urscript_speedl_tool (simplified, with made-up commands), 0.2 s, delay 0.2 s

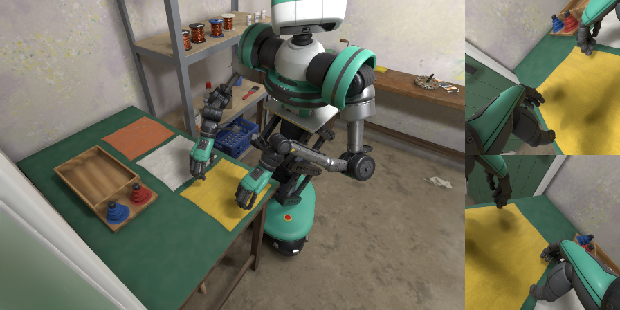R -108 663 624, 0 100 1, -40 1 -92, 60, tips 15 10 124, 21 84 125, 4 85 126, -12 85 122, -27 85 110. L 51 661 496, 1 100 -1, 79 0 62, 60, tips 15 -9 124, 21 -84 126, 4 -85 125, -12 -85 122, -27 -83 111. Base. Camera 1488, -1 68 73, 100 1 0

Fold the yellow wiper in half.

right: speedl(in_tool([0.000, 0.001, 0.037, 0.00, 0.00, 0.00]), a=5)
right: rq_move(96)
right: set_thumb([0.000, 0.000, 0.000])
right: set_index([0.000, 0.000, 0.000])
right: set_middle([0.000, 0.000, 0.000])
right: set_ring([0.000, 0.000, 0.000])
right: set_little([0.000, 0.000, 0.000])
left: speedl(in_tool([0.010, -0.002, 0.041, 0.00, 0.00, 0.00]), a=5)
left: rq_move(96)
left: set_thumb([0.000, 0.000, 0.000])
left: set_index([0.000, 0.000, 0.000])
left: set_middle([0.000, 0.000, 0.000])
left: set_ring([0.000, 0.000, 0.000])
left: set_little([0.000, 0.000, 0.000])
set_base([0.000, 0.000, 0.00])
